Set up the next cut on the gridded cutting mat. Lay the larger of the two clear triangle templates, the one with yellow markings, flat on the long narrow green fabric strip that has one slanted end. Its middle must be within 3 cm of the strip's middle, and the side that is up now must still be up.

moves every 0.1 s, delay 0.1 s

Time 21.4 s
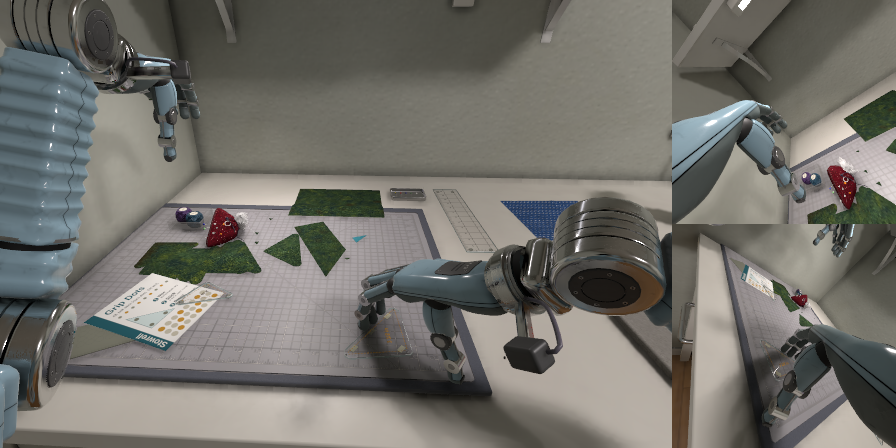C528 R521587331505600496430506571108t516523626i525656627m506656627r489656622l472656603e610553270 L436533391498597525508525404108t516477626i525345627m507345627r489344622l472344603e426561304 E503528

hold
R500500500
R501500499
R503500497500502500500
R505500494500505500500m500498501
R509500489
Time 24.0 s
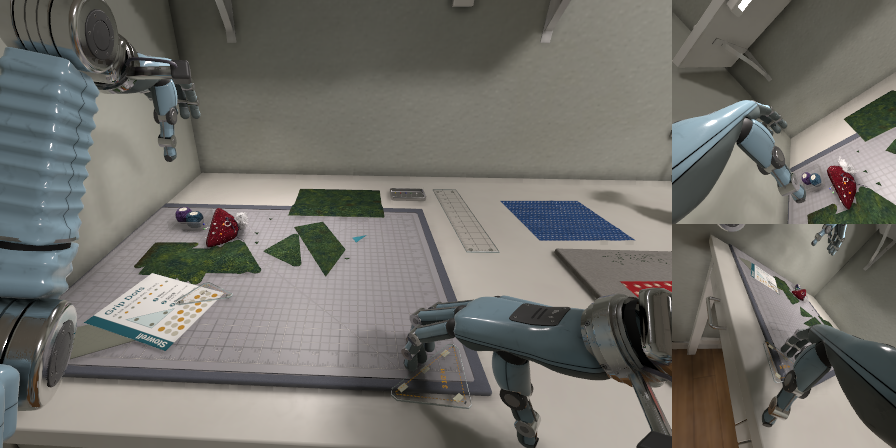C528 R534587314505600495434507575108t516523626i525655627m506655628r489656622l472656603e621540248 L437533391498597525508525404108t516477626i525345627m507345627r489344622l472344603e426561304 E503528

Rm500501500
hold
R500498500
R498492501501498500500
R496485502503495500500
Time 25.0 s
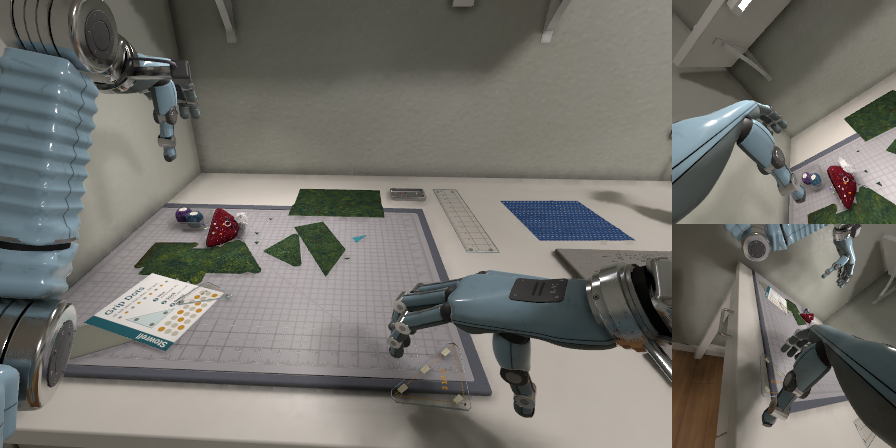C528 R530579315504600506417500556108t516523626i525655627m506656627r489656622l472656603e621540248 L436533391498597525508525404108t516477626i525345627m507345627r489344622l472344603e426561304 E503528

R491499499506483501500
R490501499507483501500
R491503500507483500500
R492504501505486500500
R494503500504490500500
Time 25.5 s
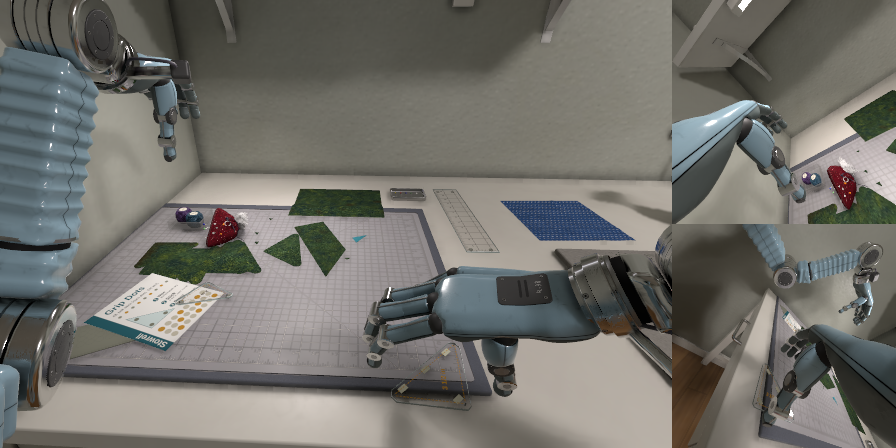C528 R525580315499598519403494525108t516523626i525655627m506656627r489656622l472656603e619547253 L436533391498597525508525404108t516477626i525345627m507345627r489344622l472344603e426561304 E503528

R497501500502495500500
hold
hold
Rt500503500i500497500m500508498r499507498
Ri500496500r499508497
Ri500496500m500507498r499508497
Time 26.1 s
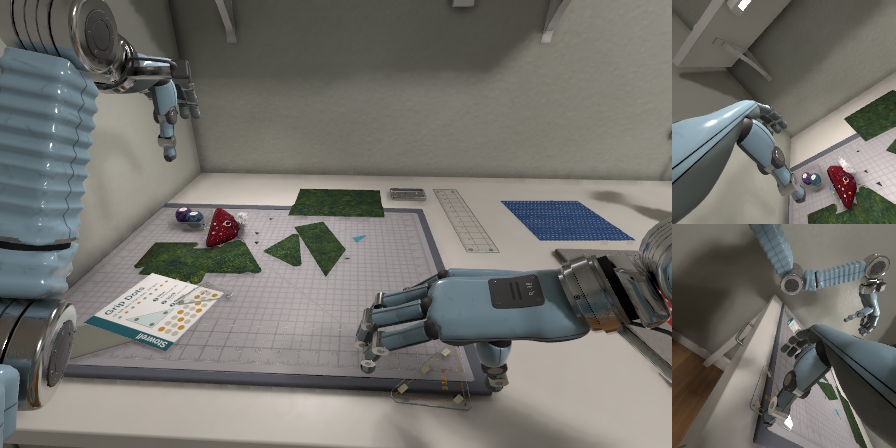C528 R524580316498598521402494519108t516524626i525654627m506658627r488658622l472656603e618551255 L436533391498597525508525404108t516477626i525345627m507345627r489344622l472344603e426561304 E503528

Rt500503500i500496500m500505499r499506498
Ri500496500m500504500
Ri500496500m500504500r500504499
Ri500497500m500504500r500504499
Ri500498500m500504500
Rm500504500
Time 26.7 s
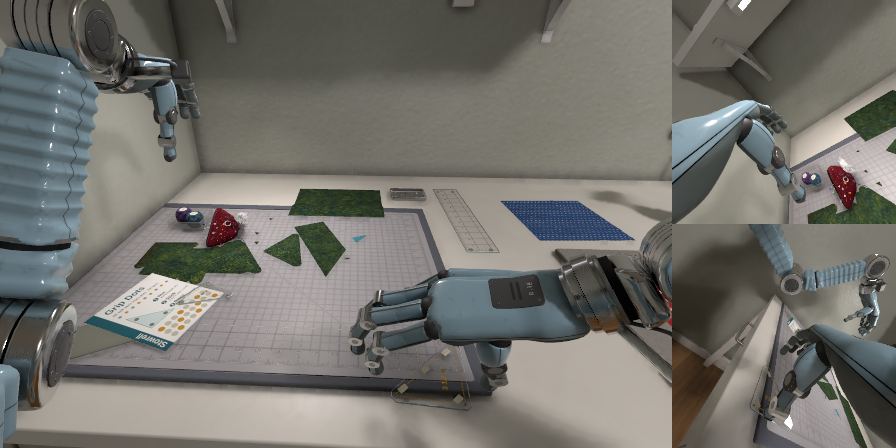C528 R524580316498598521402494519108t516528626i525646627m507671625r487671618l472656603e618551255 L436533391498597525508525404108t516477626i525345627m507345627r489344622l472344603e426561304 E503528

Rm500503500
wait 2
R501504499
R502509499
R502512499
R501513499e501502497
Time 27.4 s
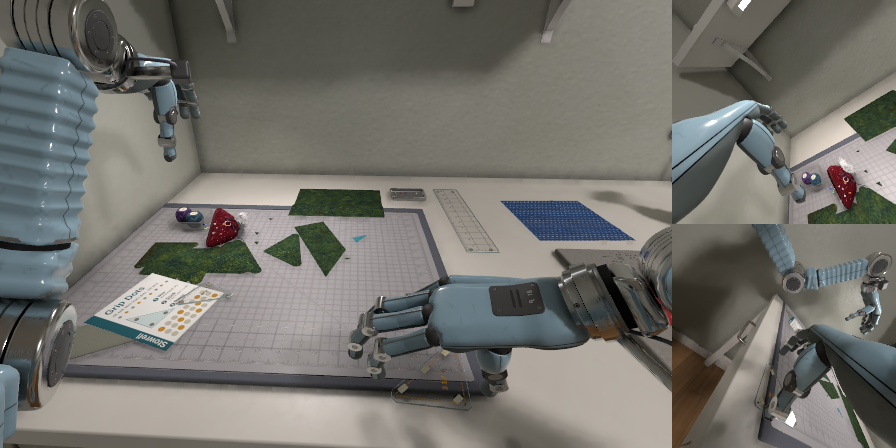C528 R525583316498598521402494519108t516528626i525645627m507674625r487671618l472656603e619552255 L436533391498597525508525404108t516477626i525345627m507345627r489344622l472344603e426561304 E503528

R500513500
R500512500500499500500
R499509501
R498505501
R498502501
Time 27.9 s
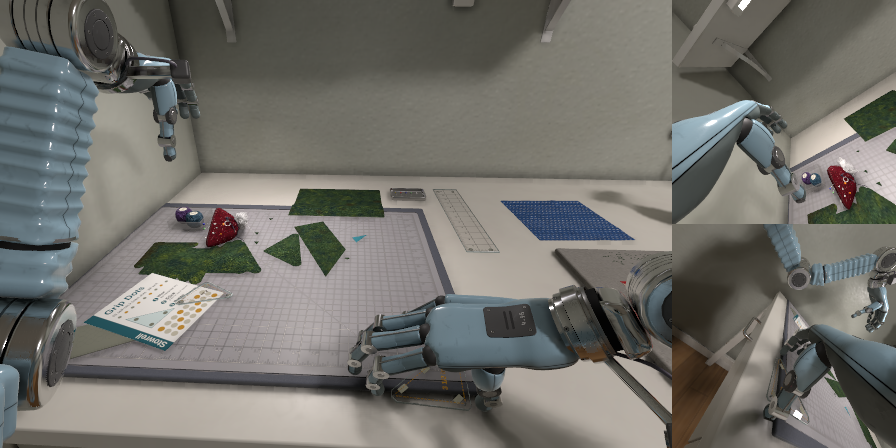C528 R524589316497598521402494518108t516528626i525645627m507674625r487671618l472656603e618554254 L436533391498597525508525404108t516477626i525345627m507345627r489344622l472344603e426561304 E503528

hold
hold
Ri500496501
Ri502494502
Ri502493502
Ri502493501
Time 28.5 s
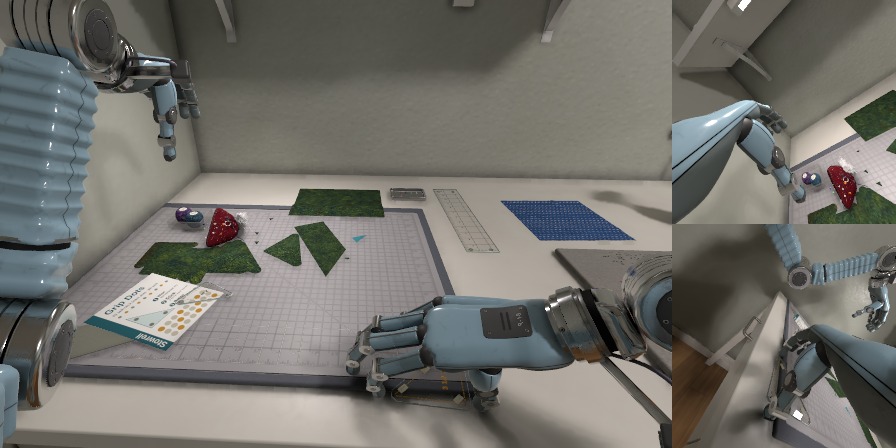C528 R524589316498598521402494518108t516528626i526641629m507674625r487671618l472656603e618555255 L436533391498597525508525404108t516477626i525345627m507345627r489344622l472344603e426561304 E503528

Ri501494501
Ri500494501
Ri499494501
Ri499494501
Ri499494501
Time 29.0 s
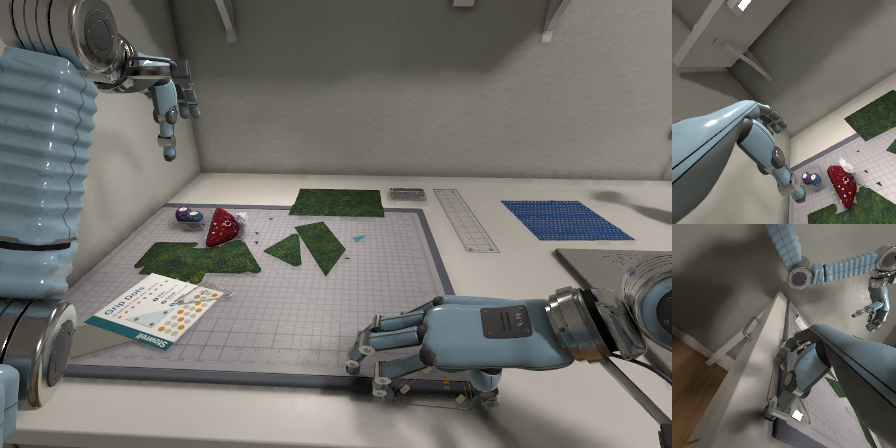C528 R524589316498598521402494518108t516528626i527631630m507674625r487671618l472656603e618555255 L436533391498597525508525404108t516477626i525345627m507345627r489344622l472344603e426561304 E503528

Rt501501500i500494500
Rt501502500
Rt501503500i500495500
R500499499
R500494500t500502501
R498487503
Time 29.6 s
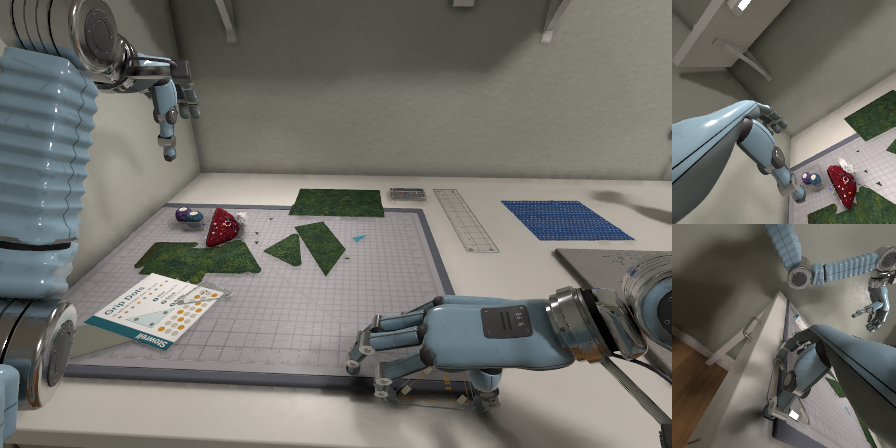C528 R524589316498598521402494518106t517529626i527629630m507674625r487671618l472656603e618555255 L436533391498597525508525404108t516477626i525345627m507345627r489344622l472344603e426561304 E503528

R494475513500503500500
R488466524500507500500
R483469534500511500500
R480477541500514500500
R478484545501515500500
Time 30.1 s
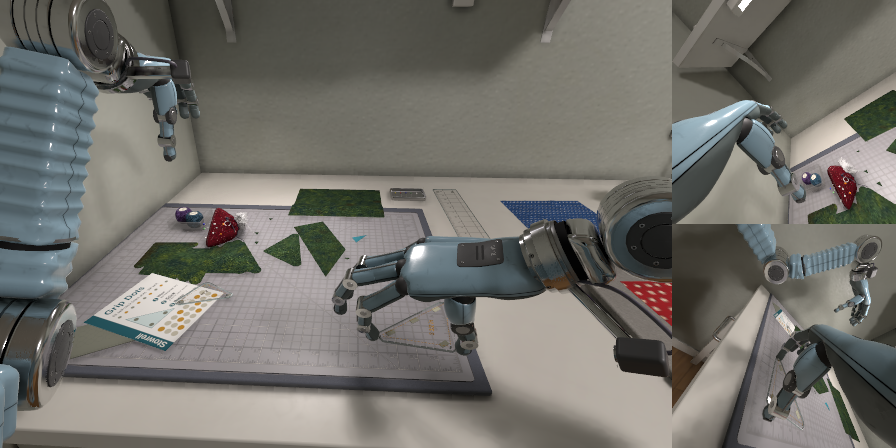C528 R518575328501598520405494530107t517527627i527628631m507674625r487671618l472656603e614551265 L436533391498597525509526404108t516477626i525345627m507345627r489344622l472344603e426561304 E503528

R477488547501514501500
R477492547501513501500
R477495548501512500500
R477497548501511500500
R477499548501511500500e464496527
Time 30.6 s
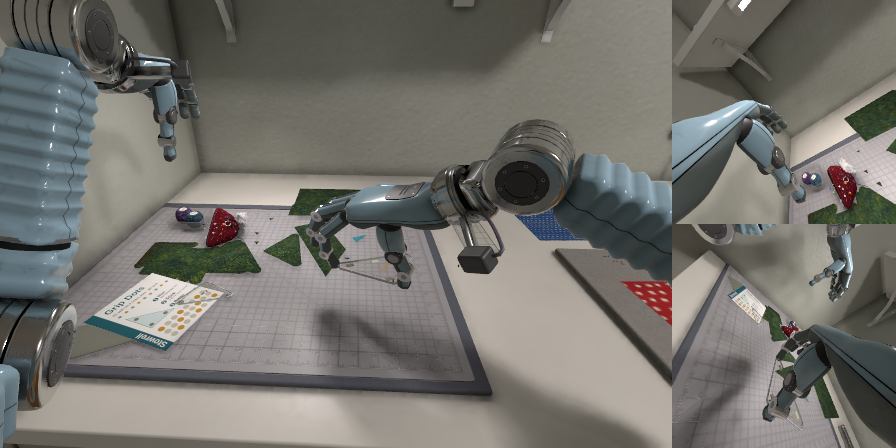C528 R506570354505598519415495553107t517527627i527628631m507674625r487671618l472656603e597551286 L436533391498597525509526404108t516477626i525345627m507345627r489344622l472344603e426561304 E503528

R477501548501512500500
R477502548502512501500
R477505548501512501500
R478506548501512500500
R478508548502513500500
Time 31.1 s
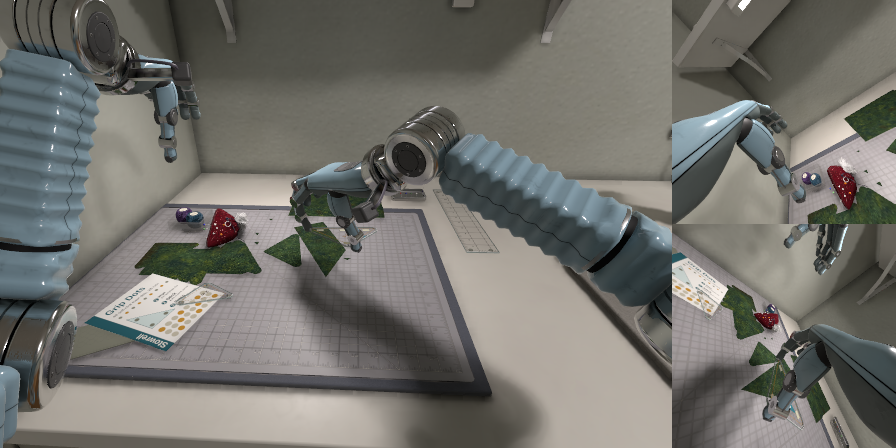C528 R494572381509598516429495570107t517527627i527628631m507674625r487671618l472656603e574549300 L436534391498597525509526404108t516477626i525345627m507345627r489344622l472344603e426561303 E503528

R478510546502514500500
R483510536501511500500
R489509523502506500500
R496506512
hold
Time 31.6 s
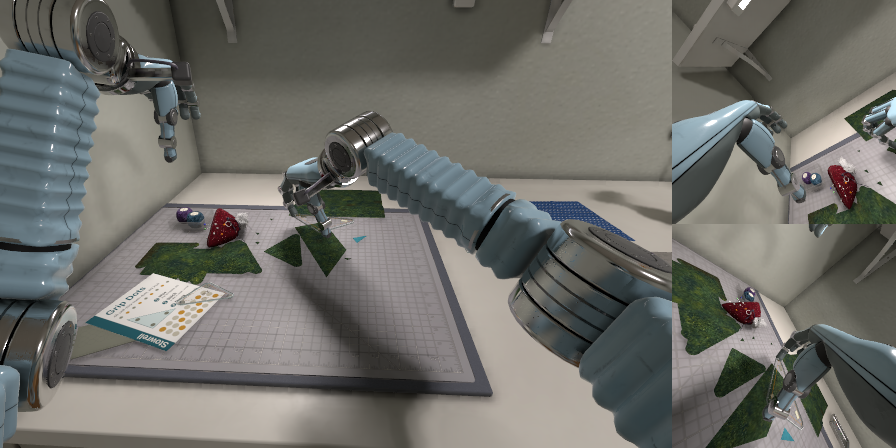C528 R485576399512598515443495582107t517527627i527628631m507674625r487671618l472656603e549546305 L436534391498597525509525404108t516477626i525345627m507345627r489344622l472344603e426561304 E503528

hold
hold
hold
hold
R499505498
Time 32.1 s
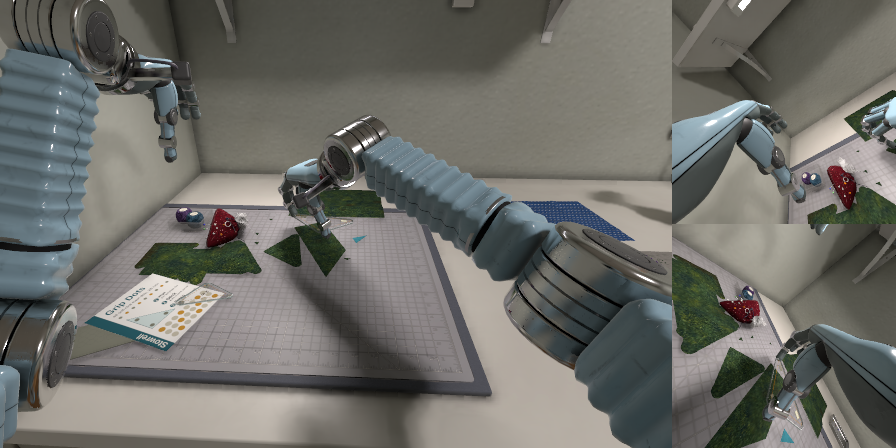C528 R485577400512598516443494582107t517527627i527628631m507674625r487671618l472656603e548547305 L437534391498597525508525404108t516477626i525345627m507345627r489344622l472344603e426561304 E503528

R498511496499500499500
R498516497
R498516498
R499514499
R500511499499500500500
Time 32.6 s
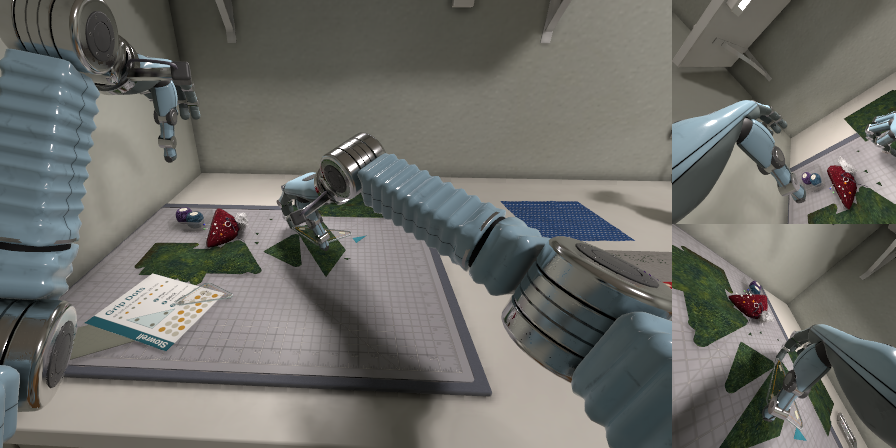C528 R484583399513598515443495582107t517527627i527628631m507674625r487671618l472656603e548550305 L436534391498597525508525404108t516477626i525345627m507345627r489344622l472344603e426561304 E503528

R500508499
R500506499
R500503500
hold
hold
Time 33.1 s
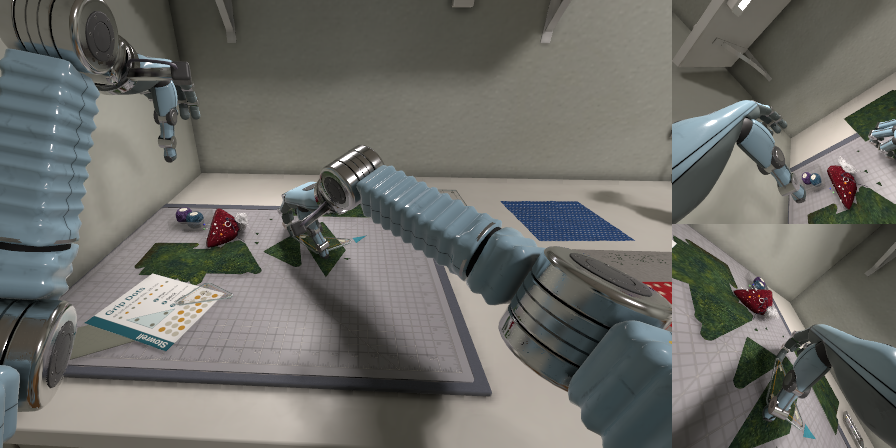C528 R484587399513598514443496582107t517527627i527628631m507674625r487671618l472656603e548552305 L436534391498597525508525404108t516477626i525345627m507345627r489344622l472344603e426561304 E503528

hold
hold
hold
R501499499
hold
hold
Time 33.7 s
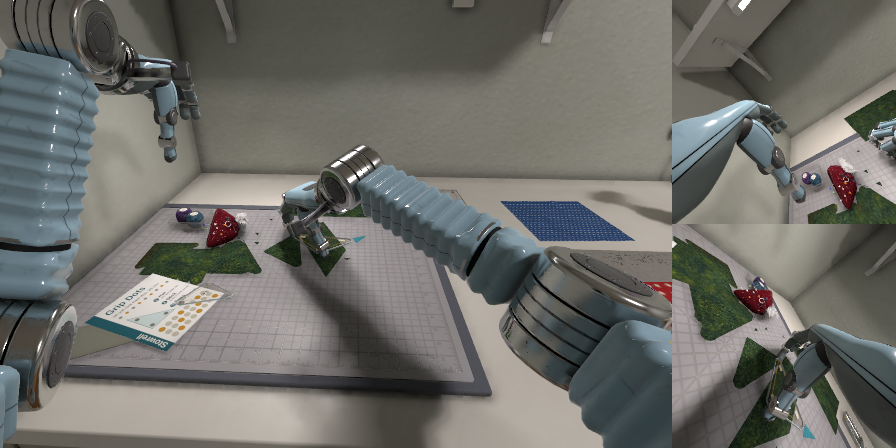C528 R484587399513598514443496582107t517527627i527628631m507674625r487671618l472656603e548552305 L436534391498597525508525404108t516477626i525345627m507345627r489344622l472344603e426561304 E503528

hold
R500499499t500501500i500497500
Ri500499500
R500498500t500499500i500501500
R500497500t500498500i500503500
R500492499t500497500i500505500
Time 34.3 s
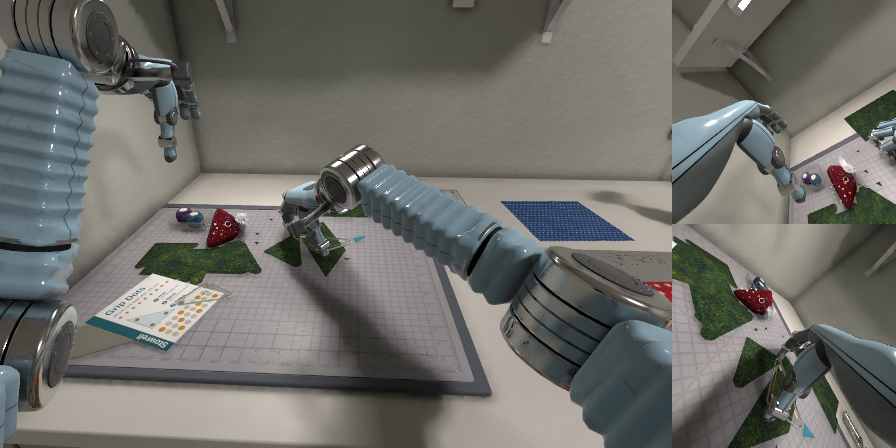C528 R484587399513598514443496582108t517527626i527629630m507674625r487671618l472656603e548552305 L436534391498597525508525404108t516477626i525345627m507345627r489344622l472344603e426561304 E503528

R502486496t500497500i499521499m500491502r501493502e506490501
R506475488i498519498m500487502r501490503
R511467478i498516497m500487502r501490503
R515468470m500492501r501493502
R518473465m500495500r501495501
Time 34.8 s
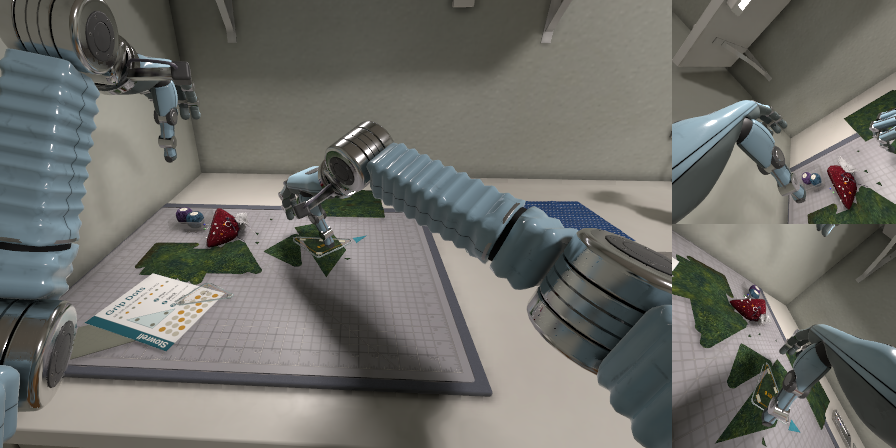C528 R486577394513598515443495582108t517523626i525651629m507661627r488661621l472656603e555547305 L436534391498597525508525404108t516477626i525345627m507345627r489344622l472344603e426561304 E503528

R520479463t499500500m500497500r500497501
R520482462
R516486468i500501499m500499500
R512491477
R506496487
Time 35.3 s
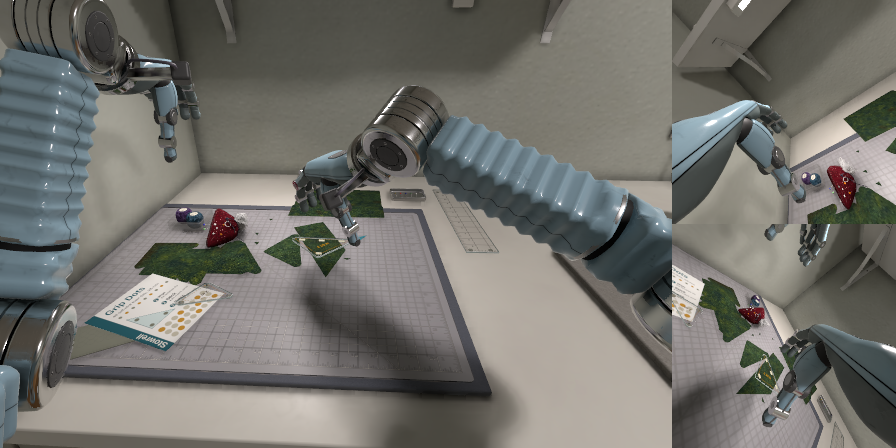C528 R496565375513598515443494582108t516523626i525655628m506656627r488656622l472656603e574545300 L436534391498597525508525404108t516477626i525345627m507345627r489344622l472344603e426561304 E503528

R502499495499500499500
hold
hold
hold
hold
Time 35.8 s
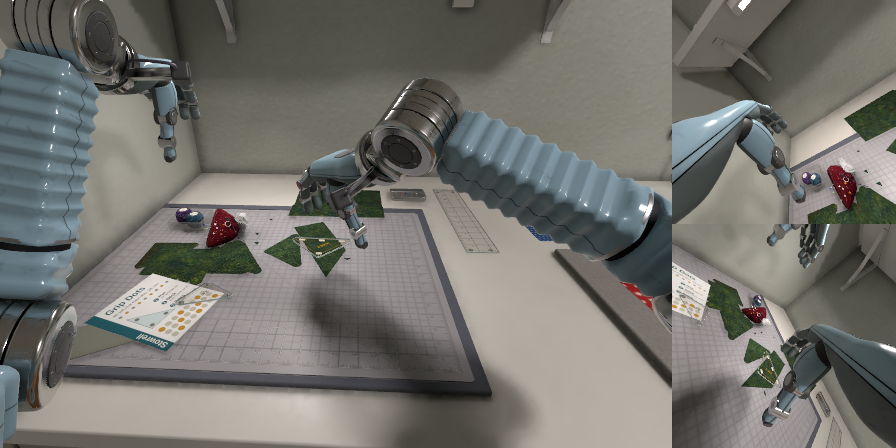C528 R498564372513598514443496582108t516523626i525655627m506656627r488656622l472656603e576544299 L436534391498597525509525404108t516477626i525345627m507345627r489344622l472344603e426561304 E503528

hold
hold
hold
hold
hold
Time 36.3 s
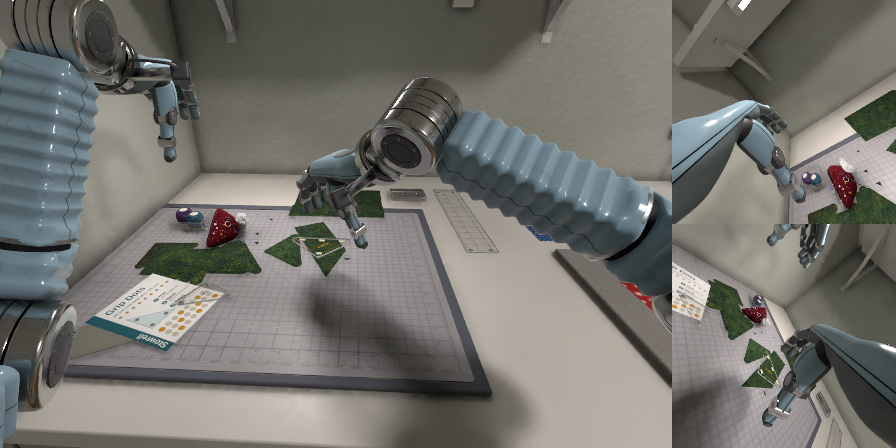C528 R498564372513598514443496582108t516523626i525655627m506656627r488656622l472656603e576544299 L436534391498597525509525404108t516477626i525345627m507345627r489344622l472344603e426561304 E503528

hold
hold
hold
hold
hold
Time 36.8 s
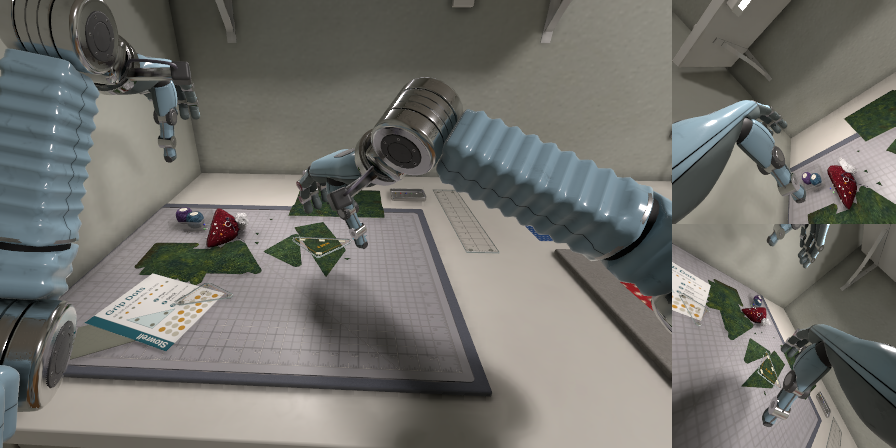C528 R498564372513598514443496582108t516523626i525655627m506656627r488656622l472656603e576544299 L436534391498597525509525404108t516477626i525345627m507345627r489344622l472344603e426561304 E503528

done
